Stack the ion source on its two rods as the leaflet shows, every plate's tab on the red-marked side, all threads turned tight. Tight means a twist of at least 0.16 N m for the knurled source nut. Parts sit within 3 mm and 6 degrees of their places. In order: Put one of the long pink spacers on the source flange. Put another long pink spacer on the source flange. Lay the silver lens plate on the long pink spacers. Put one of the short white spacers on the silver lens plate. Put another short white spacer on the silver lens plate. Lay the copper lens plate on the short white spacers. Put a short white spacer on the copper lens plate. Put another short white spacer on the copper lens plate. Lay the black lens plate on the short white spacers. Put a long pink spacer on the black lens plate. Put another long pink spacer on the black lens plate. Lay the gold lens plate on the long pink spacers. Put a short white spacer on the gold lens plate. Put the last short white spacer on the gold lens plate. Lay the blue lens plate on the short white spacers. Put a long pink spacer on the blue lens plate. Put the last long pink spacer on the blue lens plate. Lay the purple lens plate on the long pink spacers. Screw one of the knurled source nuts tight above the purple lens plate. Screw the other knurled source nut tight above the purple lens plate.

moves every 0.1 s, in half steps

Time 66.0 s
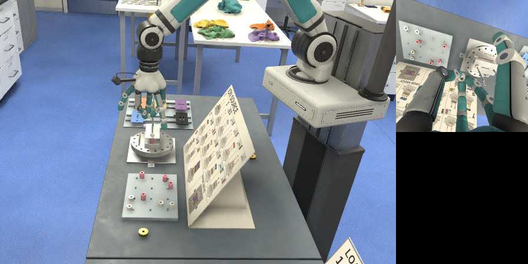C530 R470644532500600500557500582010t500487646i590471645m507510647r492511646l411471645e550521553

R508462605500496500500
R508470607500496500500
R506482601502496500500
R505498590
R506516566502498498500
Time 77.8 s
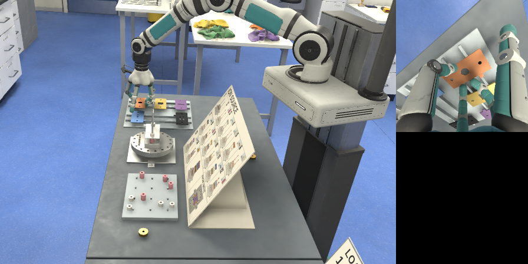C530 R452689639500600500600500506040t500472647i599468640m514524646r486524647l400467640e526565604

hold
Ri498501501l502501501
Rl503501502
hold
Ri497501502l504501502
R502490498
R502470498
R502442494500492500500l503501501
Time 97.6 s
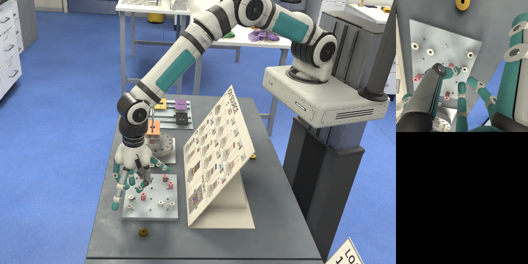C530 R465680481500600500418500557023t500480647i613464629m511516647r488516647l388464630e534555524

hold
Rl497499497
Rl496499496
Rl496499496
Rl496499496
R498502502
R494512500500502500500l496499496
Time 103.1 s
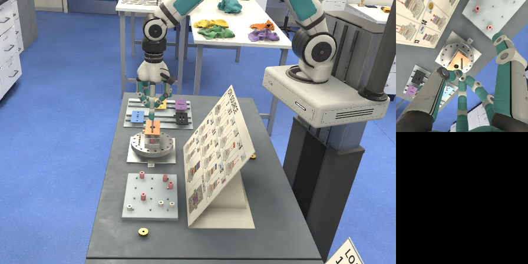C530 R473644545500600500403500526009t500488646i589471645m508511646r494510646l411471645e552519558

R504508502r506491494
R504510502
R502510502
R502510502
R502508502
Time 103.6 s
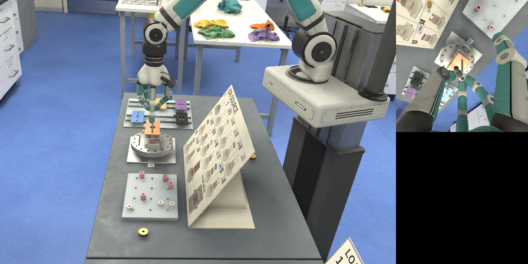C530 R473647545500600500403500526009t500488646i589471645m508511646r494510646l411471645e551520558

R502510502
R502510502
R502510502
R502510502
hold
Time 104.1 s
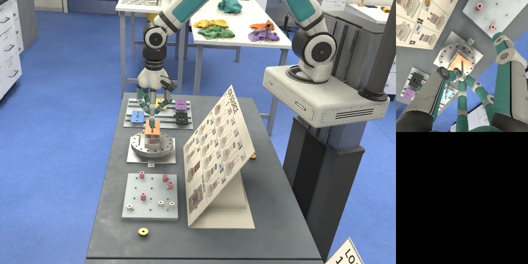C530 R473650545500600500403500526009t500488646i589471645m508511646r494510646l411471645e550521558

R500502500
hold
hold
R502498502
R502508502
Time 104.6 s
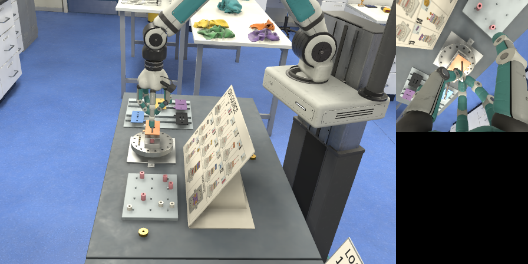C530 R473650545500600500403500526009t500488646i589471645m508511646r494510646l411471645e549521558

R502528502
R502548502
R502562502r505491495
R502562502
R502552502
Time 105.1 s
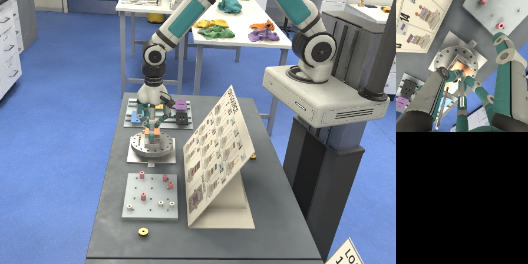C530 R473665545500600500403500526009t500488646i589471645m508511646r494510646l411471645e543527557

R502532502t500507496m497494496r503496497
R502512500t500501500m500500501r500500499
R502502500t500499500m500501500r500501500
Rm500501500r500501500
Rt500499499m501500499r500501500
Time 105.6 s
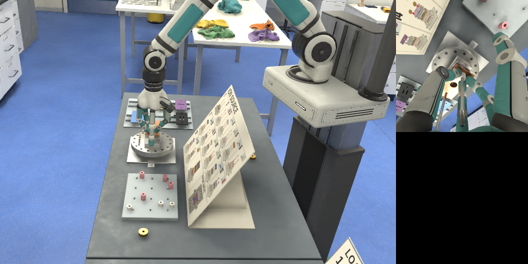C530 R473668545500600500403500526013t500486647i589471645m509512647r493512647l411471645e540529556

Rm501501499r499501499
Rt500496499m503503499r497504499
Rt500495500r498503500
Rt500497500i503499499m502502500r498503500l497499499
Ri513496493m501501501r498502501l488496493
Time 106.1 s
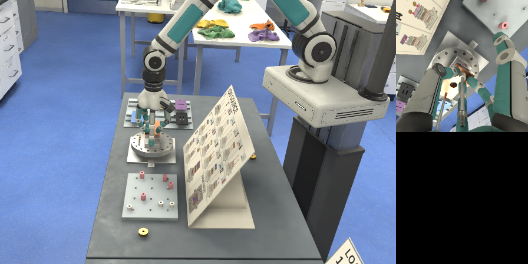C530 R473668545500600500403500526021t500481646i591471644m511515646r490515646l409470644e540529556

Ri516495491m500501501l484495491
Rt500500501i515495490l485495490
Ri511496491l488496491
Rt500499500i508497493r499500500l495498495
Rl492498493
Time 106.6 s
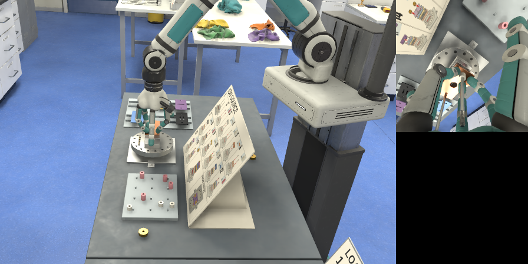C530 R473668545500600500403500526023t500481647i610464631m511516647r489516647l393465635e540529556

R502486502
R502466502
R502440502i501500499l498499497
R502414502
R500402500
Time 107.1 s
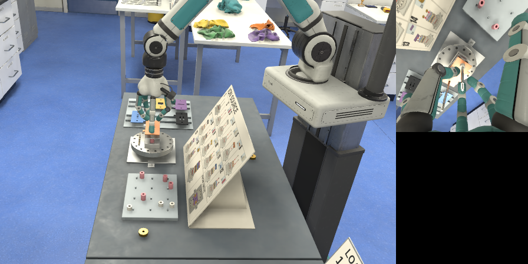C530 R473653545499600500403499526023t500480646i613463629m511516647r489516646l388464630e547523558

R500402498500498500500
R499418484500492500500l500500501
R496442462500484498500
R492472437500476498500l500500501
R489494421500468500500
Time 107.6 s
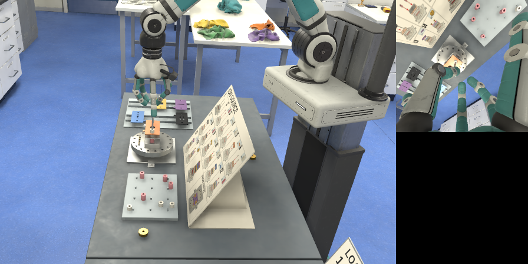C530 R471638535500600500401500512023t500480646i613463629m511516647r489516646l387463629e554518556

R491510415500464500500
R491520417500462500500l499500499
R489528419500462500500
R489532421498464500500
R491536421498464500500
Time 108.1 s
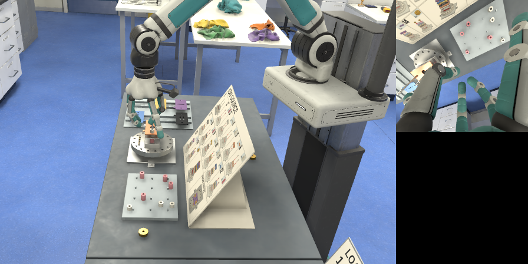C530 R468645512500600501403500477023t500480646i613463629m511516647r489516646l389464631e548525545

R491538423498462502500
R491540425498462502500
R490542427498464500500l498499498
R490544427500464500500
R492546429500462502500
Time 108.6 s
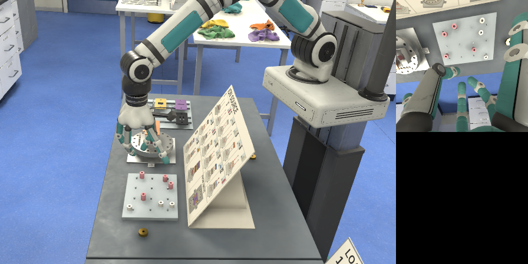C530 R466657492500600501417501445023t500480646i613463629m511516647r489516646l387463629e541537534

R492550431498462502500
R492552433498464500500
R492558437498466500500
R493564443498470502500
R495562458500478502500
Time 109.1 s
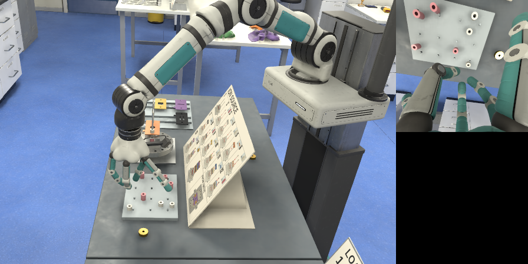C530 R463673474500600500438500422023t500480646i613463629m511516647r489516646l387463629e535553523

R497550478
R500532492498496500500
R502514500
R500504504
hold
